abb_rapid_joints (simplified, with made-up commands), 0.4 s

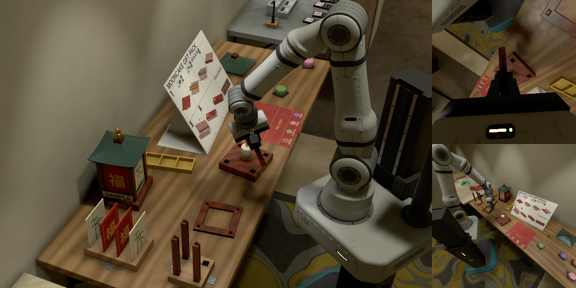R joints 57 7 137 -29 47 72, 165 -305 176, -36 -11 -93, 90 -30 -31, 15. Torso joints 513. Base. Camera 1015 733 1242, -44 -65 -62, -83 56 1
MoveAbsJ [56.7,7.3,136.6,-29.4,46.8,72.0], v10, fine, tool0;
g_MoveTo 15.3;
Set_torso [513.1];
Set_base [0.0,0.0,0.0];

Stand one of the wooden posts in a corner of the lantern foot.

MoveAbsJ [58.3,10.0,137.8,-43.3,47.2,97.5], v150, fine, tool0;
g_MoveTo 0.0;
Set_base [-0.1,0.0,0.0];
